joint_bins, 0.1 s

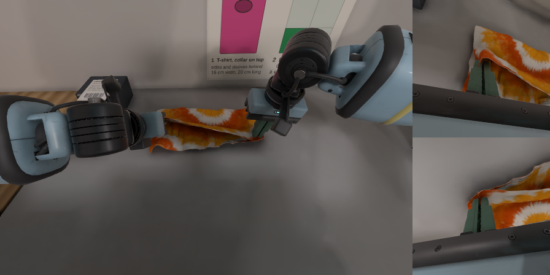R joints 129 35 -86 100 -95 83 -115, 581 -131 38, 22 12 -97, 0 99 12, 2. L joints 121 42 -87 122 37 -77 90, 597 129 46, 77 -12 -63, -1 -98 18, 2. Torso joints 256. Base. Head 0 45. Camera 240 0 358, 71 0 -71, 0 -100 0

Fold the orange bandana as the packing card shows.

128 127 127 128 128 129 129 29 127 129 128 130 127 128 128 27 128 128 128 128 128 128
